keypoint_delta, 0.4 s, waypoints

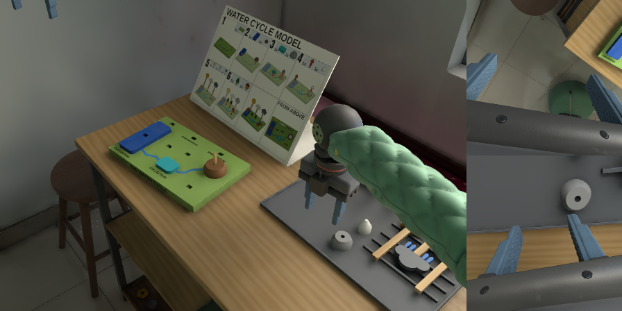R 189 694 678, 0 100 0, 74 0 -67, 56. L -486 439 1113, 0 100 0, 88 0 -47, 110. Camera 776, 0 63 78, 100 0 0

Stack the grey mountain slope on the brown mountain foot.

R544520474500500500500500500 L500500500500499500500499500
